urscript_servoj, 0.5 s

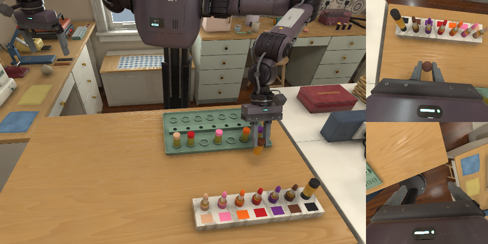R joints -16 140 24 106 -73 45 132, 446 -322 1184, 0 0 -100, 0 -100 0, 110. L joints 110 71 -117 102 -61 -17 -44, 559 401 998, 45 14 -88, 29 -96 0, 25. Torso joints 770. Base. Camera 1072 242 1500, -74 -13 -66, -18 98 1
servoj([-0.2830, 2.4466, 0.4255, 1.8549, -1.2699, 0.7860, 2.3040]) # right
rq_move(0) # right
servoj([1.9146, 1.2316, -2.0467, 1.7877, -1.0590, -0.2881, -0.7729]) # left
rq_move(198) # left
set_torso([0.770])
set_base([0.000, 0.000, 0.0000])

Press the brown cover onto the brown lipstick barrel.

servoj([-0.2814, 2.4456, 0.4251, 1.8560, -1.2709, 0.7863, 2.3037]) # right
servoj([1.9116, 1.0105, -2.0601, 1.2767, -1.0074, -0.0427, -0.9926]) # left
rq_move(255) # left
set_base([0.000, 0.000, -0.0005])
